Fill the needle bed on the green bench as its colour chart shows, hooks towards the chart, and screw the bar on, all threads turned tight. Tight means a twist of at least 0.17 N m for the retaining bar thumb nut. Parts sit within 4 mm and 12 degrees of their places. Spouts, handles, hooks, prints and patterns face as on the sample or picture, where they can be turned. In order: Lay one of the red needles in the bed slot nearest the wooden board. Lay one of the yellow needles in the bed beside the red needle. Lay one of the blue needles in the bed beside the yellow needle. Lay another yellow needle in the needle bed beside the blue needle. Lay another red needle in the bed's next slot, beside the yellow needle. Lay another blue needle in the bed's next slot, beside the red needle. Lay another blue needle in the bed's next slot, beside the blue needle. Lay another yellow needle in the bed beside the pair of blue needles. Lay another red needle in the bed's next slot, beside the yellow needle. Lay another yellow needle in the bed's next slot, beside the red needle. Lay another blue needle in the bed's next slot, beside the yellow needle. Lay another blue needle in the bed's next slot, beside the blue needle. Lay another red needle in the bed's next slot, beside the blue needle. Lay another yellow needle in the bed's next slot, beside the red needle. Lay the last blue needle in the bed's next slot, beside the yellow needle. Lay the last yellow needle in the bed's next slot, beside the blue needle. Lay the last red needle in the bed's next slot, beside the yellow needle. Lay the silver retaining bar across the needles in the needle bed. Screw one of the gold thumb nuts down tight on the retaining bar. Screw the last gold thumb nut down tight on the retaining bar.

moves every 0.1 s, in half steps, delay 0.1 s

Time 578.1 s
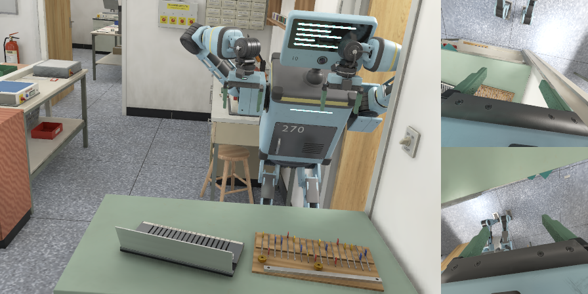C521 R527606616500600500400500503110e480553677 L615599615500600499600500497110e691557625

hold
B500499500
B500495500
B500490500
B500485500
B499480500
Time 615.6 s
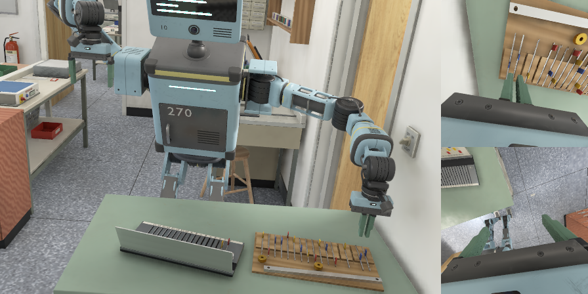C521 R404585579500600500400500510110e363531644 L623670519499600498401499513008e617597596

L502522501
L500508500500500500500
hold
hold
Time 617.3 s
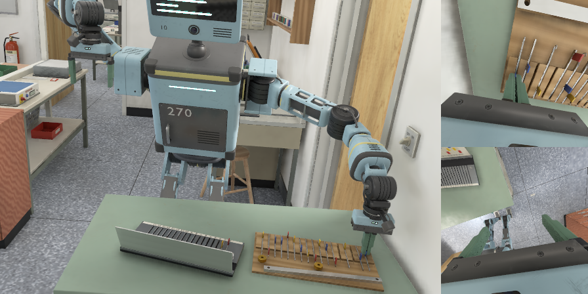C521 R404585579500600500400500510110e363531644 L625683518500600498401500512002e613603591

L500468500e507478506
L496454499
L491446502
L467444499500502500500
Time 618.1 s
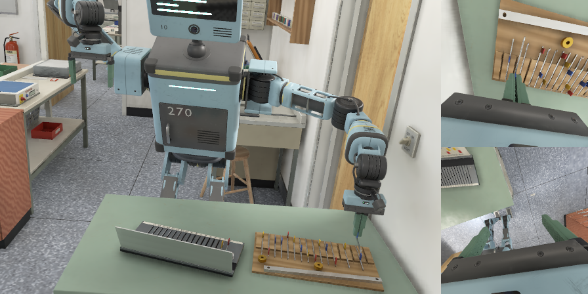C521 R404585579500600500400500510110e363530644 L612666517500600497401501513002e616595594

L371500492e476496468
L371502494500504500500
L371500492500504500500
L373502493502504501500
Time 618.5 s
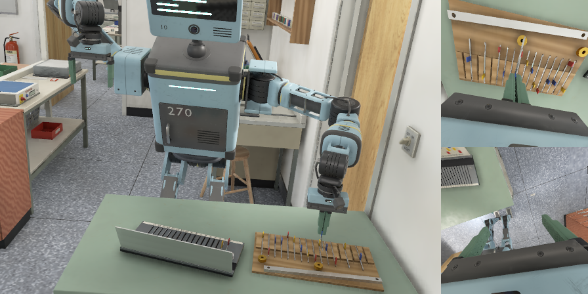C521 R404585579500600500400500510110e363530644 L585666515500600498401501517002e611595587

L373500493501504502500
L373500493499504502500e445502451
L373500493500504500500e436500448
L371500492500506500500e428502448
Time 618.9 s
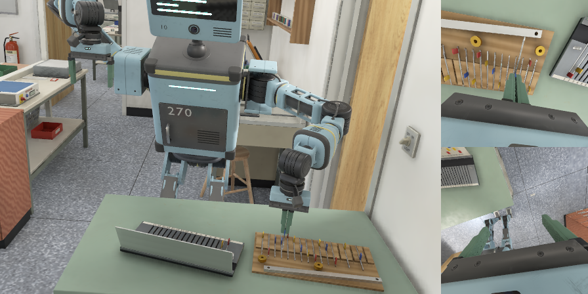C521 R404585579500600500400500510110e363530644 L557666514500600498402500520002e601596577

L371500492
L373500493499504502500
L377502494499504502500
L391516494500504500500
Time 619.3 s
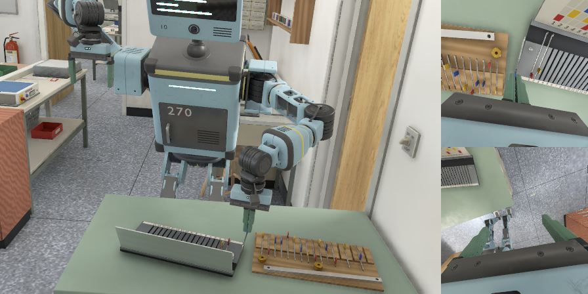C521 R404585579500600500400500510110e363530644 L529666512500600499403500523002e584597566

L412532494
L449542496
L482538499
L499524502
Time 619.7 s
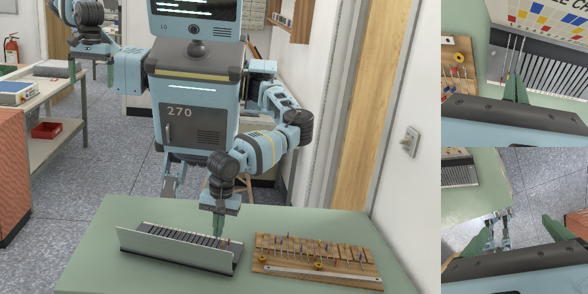C521 R403586579500600500400500510110e363530644 L511672511500600499403500525002e569602561

hold
L500500500
hold
hold
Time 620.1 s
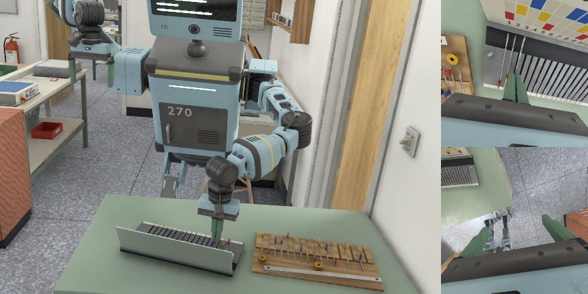C521 R404585579500600500400500510110e363530644 L511675511499600499403500525002e568603561

L501506498498502501500
L499512496494502500500
L499516496493500502500
L499516498493500502500
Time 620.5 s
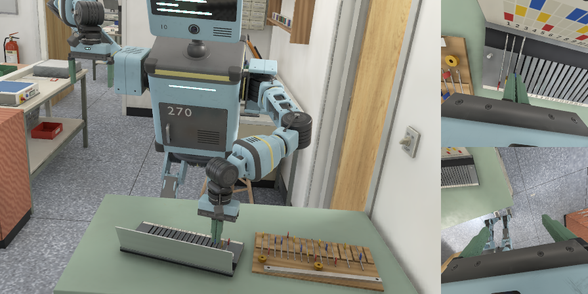C521 R404585579500600500400500510110e363530644 L510676511499600497403500526002e568604561

L501516498
L502514501
L503510505
L502508509
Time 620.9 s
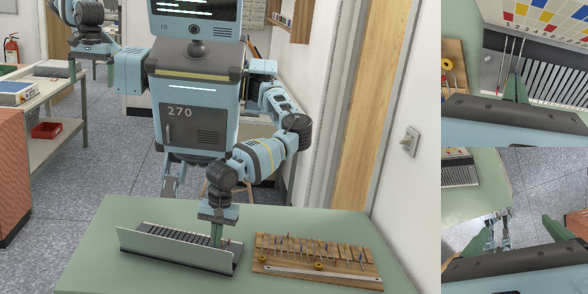C521 R404585579500600500400500510110e363530644 L510680510498600494403500526002e569605562

L502506507502500499500
L501506502507500498500
L500506500509500498500
hold
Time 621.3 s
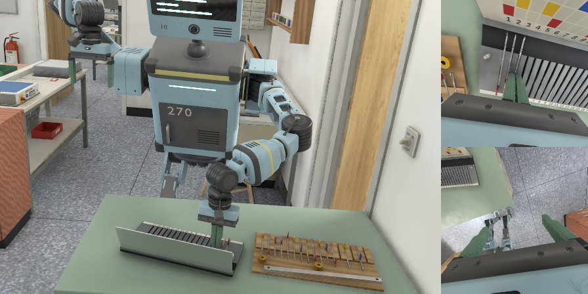C521 R404585579500600500400500510110e363530644 L511681511499600496403500525002e569606562

L500502500502500499500
hold
hold
hold
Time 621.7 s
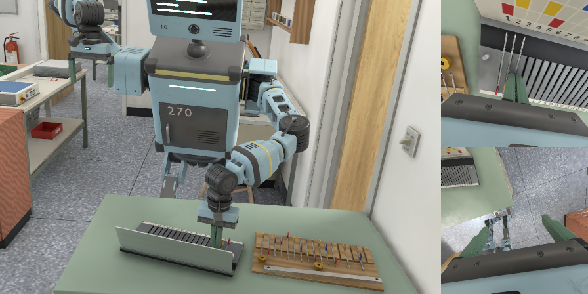C521 R404585579500600500400500510110e363530644 L511682511500600498403500525002e567607561

L500502500502500501510
L500502500502500501506
L500492500
L500474500
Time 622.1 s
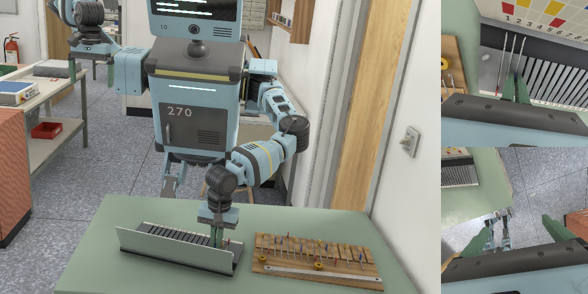C521 R404586579500600500400500510110e363530644 L511681511499600499403500526005e567606561

L502458501
L504448501e511466497
L520444502
L548444506500498500500
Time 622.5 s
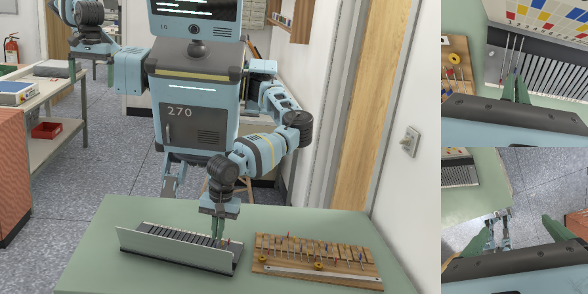C521 R404585579500600500400500510110e363530644 L511672511499600499403500526005e569602561

L582460511500496500500
L608480516500496500500
L623496521500494500500
L627500520500494500500
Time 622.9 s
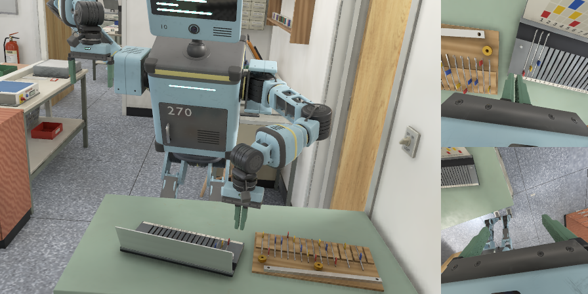C521 R404585579500600500400500510110e363530644 L530665514499600498403500523005e584597566

L628500518
L628500518501496498500
L626500519501494498500e568488559
L626502519500494500500e562488559
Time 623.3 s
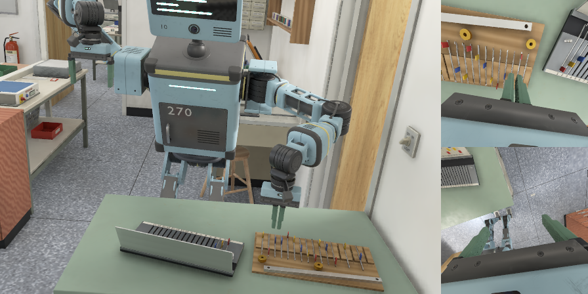C521 R404585579500600500400500510110e363530644 L558665518500600498402500519005e602596578

L626500517500496500504
L628500518500496500500
L628500518500496500500
L628500518500494500500
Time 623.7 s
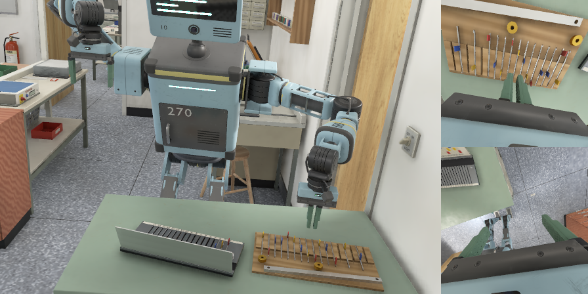C521 R404585579500600500400500510110e363531644 L585666522500600498401500516008e615594591

L616508517
L598526516501496498500
L568538511
L534542506
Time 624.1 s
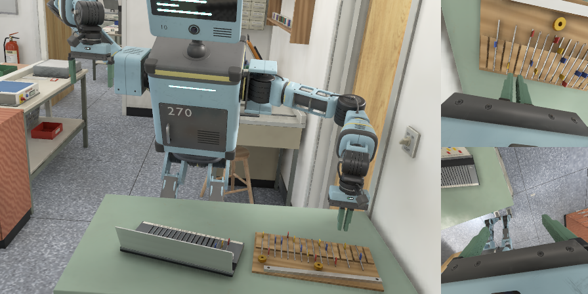C521 R404585579500600500400500510110e363531644 L609669526500600498401500513008e620595601

L510532501
L500516500
hold
hold
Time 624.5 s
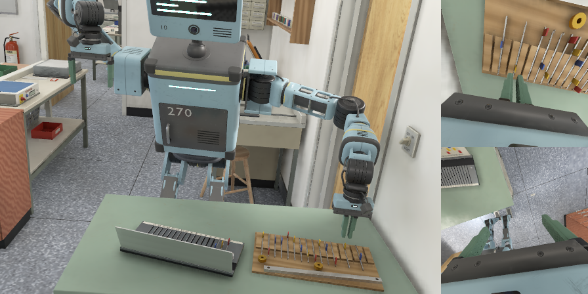C521 R404585579500600500400500510110e363531644 L611675526500600498401501513008e620597601

L499510496
L498520491e492500485
L498528491
L500528492
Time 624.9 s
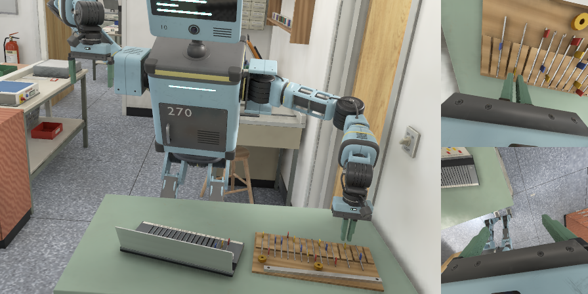C521 R404585579500600500400500510110e363531644 L611677525501600498401501513008e620597599

L499528496
L500522500
L500512500
L500504500500500500492
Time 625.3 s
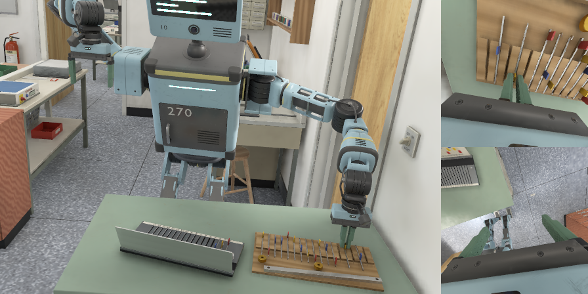C521 R404585579500600500400500510110e363531644 L611683524501600498401501513008e618599597

hold
hold
hold
L500498500
L500486500
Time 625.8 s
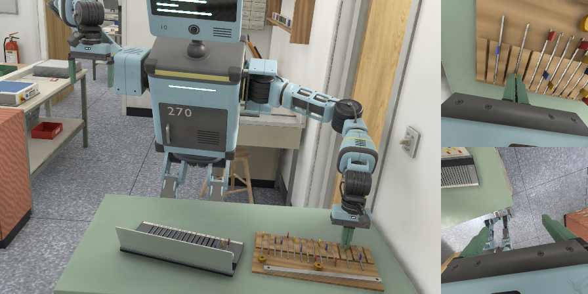C521 R404585579500600500400500510110e363531644 L611683524500600498401501513002e618599597

L500470500
L498456499
L494448498
L478444498
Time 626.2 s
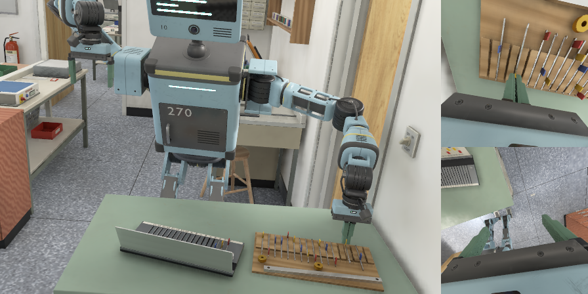C521 R404585579500600500400500510110e363531644 L611677524501600498401501513002e619597598

L456448496501502502500
L423464492
L396484491500504500500
L384496492501504498500e474496459
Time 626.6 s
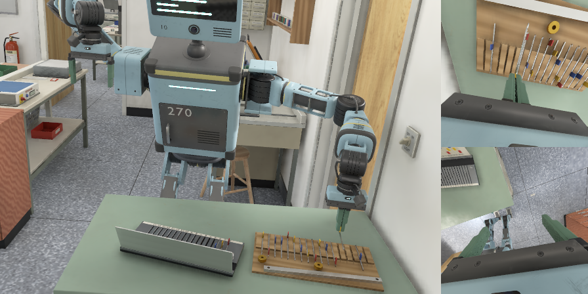C521 R404585579500600500400500510110e363530644 L601667523499600498401500513002e619595598

L380498491500504500500
L382500491500504500500
L381502493502506501500
L379500492
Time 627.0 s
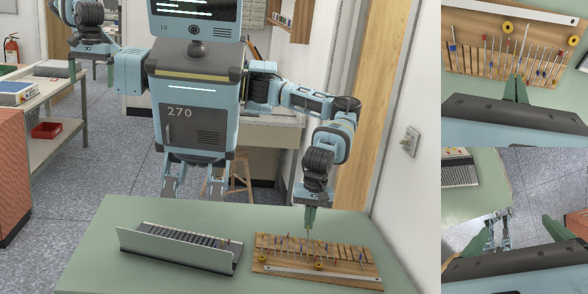C521 R404585579500600500400500510110e363531644 L576666521501600498401501517002e613595589

L380500491499504502500
L382500491499504502500e441500446
L382500491500506500500
L380498491
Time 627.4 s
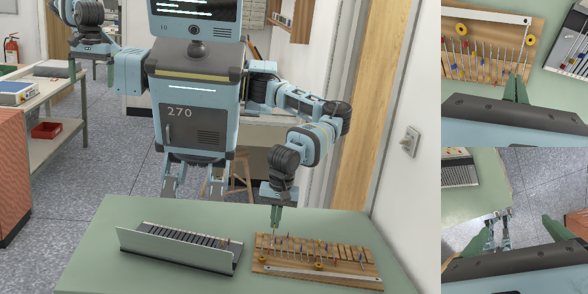C521 R404585579500600500400500510110e363531644 L550666520500600499402500520002e601596577

L380500491499504502500
L382500491499504502500
L386504492498504499500
L402520493498504499500
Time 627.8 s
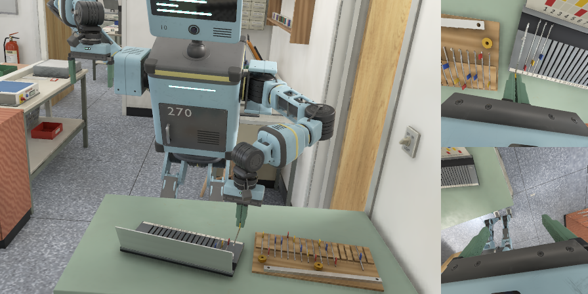C521 R404585579500600500400500510110e363531644 L525666518499600499403499523002e585597566

L425536493e433516479
L459542497500502500500
L485534500
L499520502
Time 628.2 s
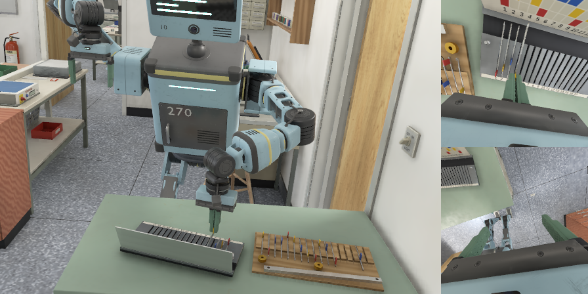C521 R404585579500600500400500510110e363530644 L508672517500600499403500525002e570601561

L500506500
L501500498
hold
L500502500
L501508498498500501500
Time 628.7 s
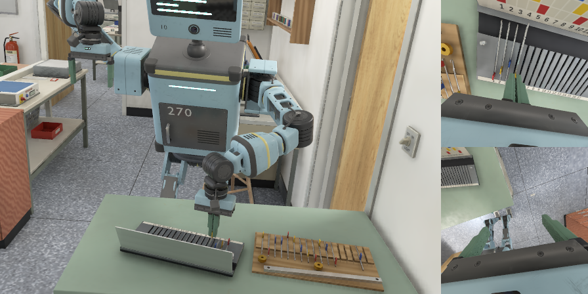C521 R404585579500600500400500510110e363530644 L508675517500600499403500525002e570602561

L499514498495500503500
L499516498493500502500
L501518498493500502500
L501518498
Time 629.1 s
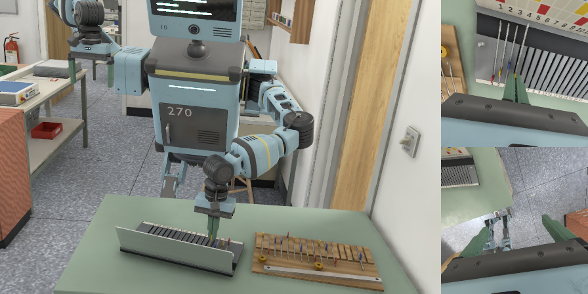C521 R404585579500600500400500510110e363530644 L508677516499600495403500525002e570603561

L500516500
L501510504
L504506509
L502504507502500499500
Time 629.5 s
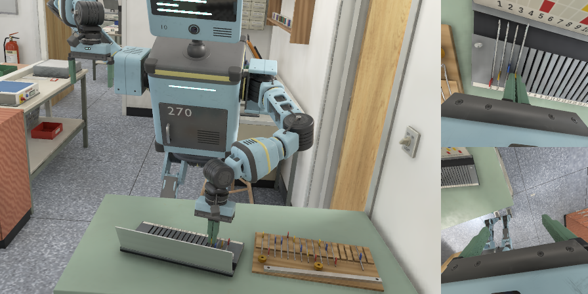C521 R404585579500600500400500510110e363530644 L508681516498600494403500525002e571605562

L499504502507500498500
L499504502507500498500
L499504502507500498500
hold
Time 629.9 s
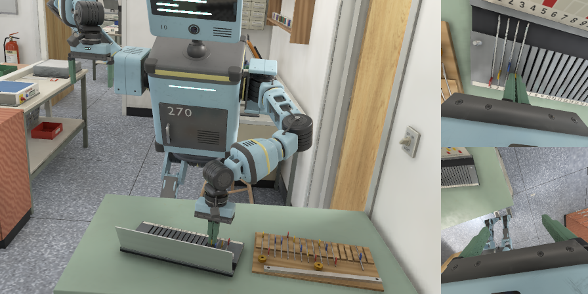C521 R404586578500600500400500510110e363530644 L508682517499600497403500525002e570606562

hold
hold
L499500502500500500510
L499500502500500500506
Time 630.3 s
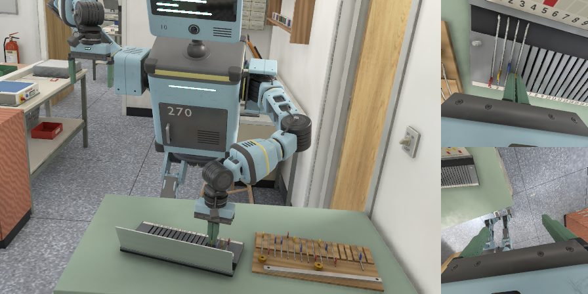C521 R404585579500600500400500510110e363530644 L508682517500600499403500525002e569606562

L499492502
L500478500
L501462498
L502452499
